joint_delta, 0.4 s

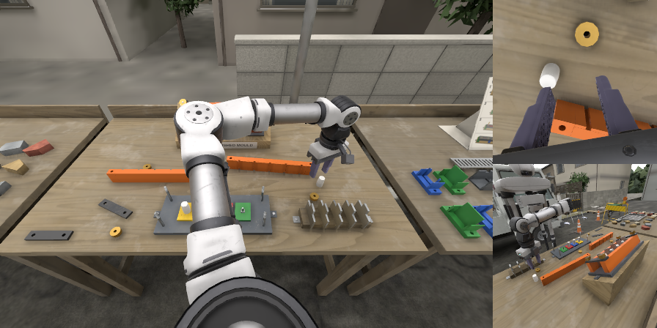R joints -21 104 94 99 76 85 79, 694 -245 94, -1 1 -100, -42 91 1, 42. Torso joints 599. Base. Head 0 45. Camera 251 0 573, 71 0 -71, 0 -100 0

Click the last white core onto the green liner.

R554490512445506502501500 B500500500
